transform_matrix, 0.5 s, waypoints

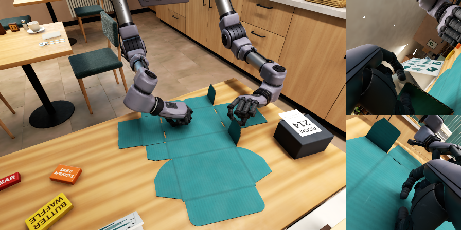R 564 -41 5, 1 29 -96, 0 96 29, 4, tips 15 33 108, 22 61 110, 5 43 75, -11 41 65, -27 37 60. L 675 117 69, 59 -60 -54, -9 61 -79, 11, tips 17 -29 107, 23 -68 109, 5 -43 74, -11 -40 66, -27 -37 60. Base. Camera 1144 -178 567, -74 13 -66, 20 98 -4
right matrix: -1.000 0.002 0.013 0.564 0.006 0.958 0.286 -0.041 -0.012 0.286 -0.958 0.005; gripper: 0.004; thumb: 0.015 0.033 0.108; index: 0.022 0.061 0.110; middle: 0.005 0.043 0.075; ring: -0.011 0.041 0.065; little: -0.027 0.037 0.060
left matrix: -0.799 -0.095 0.594 0.675 -0.518 0.610 -0.600 0.117 -0.305 -0.787 -0.536 0.069; gripper: 0.011; thumb: 0.017 -0.029 0.107; index: 0.023 -0.068 0.109; middle: 0.005 -0.043 0.074; ring: -0.011 -0.040 0.066; little: -0.027 -0.037 0.060
base: 0.000 0.000 0.000

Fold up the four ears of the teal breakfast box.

right matrix: -1.000 -0.001 0.000 0.559 -0.001 0.953 0.302 -0.040 0.000 0.302 -0.953 -0.007; gripper: 0.011; thumb: 0.014 0.026 0.111; index: 0.022 0.061 0.109; middle: 0.005 0.044 0.073
left matrix: -0.847 -0.043 0.530 0.675 -0.332 0.821 -0.465 0.066 -0.415 -0.570 -0.709 0.059; gripper: 0.016; thumb: 0.016 -0.024 0.110; index: 0.023 -0.067 0.109; little: -0.027 -0.038 0.060
base: 0.000 0.000 0.001
